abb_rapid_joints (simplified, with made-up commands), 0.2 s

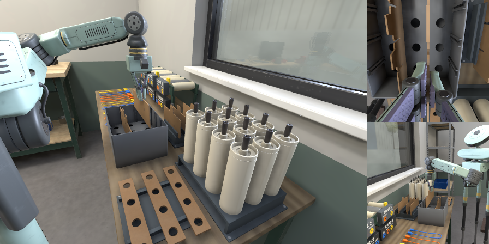R joints -46 106 67 114 63 103 65, 601 -110 189, -4 -3 -100, 63 -77 0, 2. Torso joints 605. Base. Camera -2 -407 403, 88 18 -44, 22 -97 5
MoveAbsJ [-45.8,105.9,66.7,114.2,62.8,102.6,65.3], v10, fine, tool0;
g_MoveTo 2.1;
Set_torso [605.4];
Set_base [0.0,0.0,0.0];

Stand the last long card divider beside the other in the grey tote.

MoveAbsJ [-45.8,105.8,67.5,116.1,64.4,101.6,64.3], v50, fine, tool0;
g_MoveTo 0.0;
Set_base [0.1,0.2,0.0];
